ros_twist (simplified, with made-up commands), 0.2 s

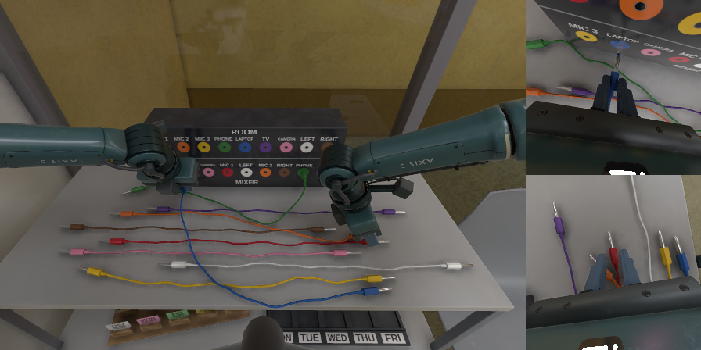R 434 -224 836, 0 -49 -87, -100 1 0, 23. L 553 190 862, 48 -1 -88, -1 -100 1, 13. Base. Head 0 41. Camera 113 0 1283, 75 0 -66, 0 -100 0

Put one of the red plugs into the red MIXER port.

right_twist: {linear: {x: 0.002, y: -0.010, z: -0.003}, angular: {x: 0.00, y: 0.00, z: 0.00}}
right_gripper: {position: 0.023}
left_twist: {linear: {x: 0.000, y: 0.000, z: 0.000}, angular: {x: 0.00, y: 0.00, z: 0.00}}
left_gripper: {position: 0.000}
cmd_vel: {linear: {x: 0.000, y: 0.000}, angular: {z: 0.00}}
head: {pan: 0.00, tilt: 0.00}
